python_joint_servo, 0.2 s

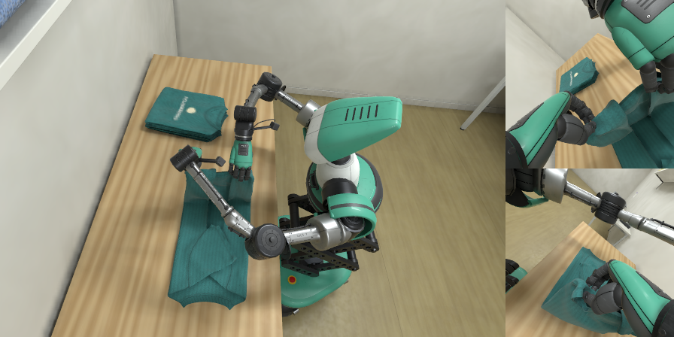R joints 116 35 -74 108 115 -72 -13, 410 32 234, -1 0 -100, 1 100 0, 2, tips 16 42 122, 22 59 126, 3 58 125, -13 52 122, -28 53 109. L joints 113 26 -73 67 116 -85 -43, 580 31 236, 0 0 -100, 0 100 0, 0, tips 17 -45 121, 19 -60 126, 5 -58 126, -13 -53 122, -28 -54 109. Torso joints 153. Base. Camera 474 703 1134, -8 -61 -79, -99 -1 11
right.servo_j([2.025, 0.618, -1.298, 1.889, 2.013, -1.251, -0.219])
right.gripper.move(0.002)
right.move_thumb(0.016, 0.042, 0.122)
right.move_index(0.022, 0.059, 0.126)
right.move_middle(0.003, 0.058, 0.125)
right.move_ring(-0.013, 0.052, 0.122)
right.move_little(-0.028, 0.053, 0.109)
left.servo_j([1.967, 0.449, -1.276, 1.177, 2.020, -1.486, -0.753])
left.gripper.move(0.000)
left.move_thumb(0.017, -0.045, 0.121)
left.move_index(0.019, -0.060, 0.126)
left.move_middle(0.005, -0.058, 0.126)
left.move_ring(-0.013, -0.053, 0.122)
left.move_little(-0.028, -0.054, 0.109)
torso.move(0.153)
base.move(0.000, 0.000, 0.000)

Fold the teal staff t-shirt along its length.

right.servo_j([2.025, 0.621, -1.297, 1.891, 2.013, -1.253, -0.220])
right.gripper.move(0.000)
right.move_thumb(0.018, 0.064, 0.112)
right.move_index(0.020, 0.042, 0.119)
right.move_middle(0.004, 0.050, 0.122)
right.move_ring(-0.012, 0.052, 0.122)
left.servo_j([1.967, 0.448, -1.276, 1.178, 2.019, -1.483, -0.751])
left.move_thumb(0.018, -0.062, 0.113)
left.move_index(0.020, -0.043, 0.119)
left.move_middle(0.005, -0.050, 0.122)
left.move_little(-0.027, -0.054, 0.109)
base.move(0.001, 0.049, 0.001)
